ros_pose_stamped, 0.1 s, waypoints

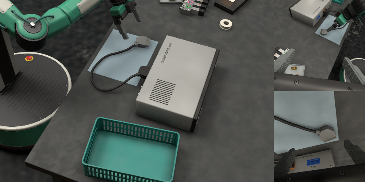R 647 79 95, 45 -1 -89, 2 100 0, 110. L 570 409 304, 36 -68 -65, -90 -44 -4, 110. Camera 1109 -971 1096, -24 59 -78, 91 42 4
right_pose: {position: {x: 0.6466, y: 0.0788, z: 0.0955}, orientation: {x: 0.012, y: 0.973, z: -0.001, w: 0.230}}
right_gripper: {position: 0.1100}
left_pose: {position: {x: 0.5696, y: 0.4089, z: 0.3036}, orientation: {x: 0.764, y: -0.489, z: 0.366, w: 0.208}}
left_gripper: {position: 0.1100}

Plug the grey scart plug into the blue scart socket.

right_pose: {position: {x: 0.6486, y: 0.0799, z: 0.0904}, orientation: {x: -0.005, y: 0.973, z: 0.003, w: 0.230}}
right_gripper: {position: 0.1040}
left_pose: {position: {x: 0.5696, y: 0.4093, z: 0.3034}, orientation: {x: 0.764, y: -0.489, z: 0.366, w: 0.207}}
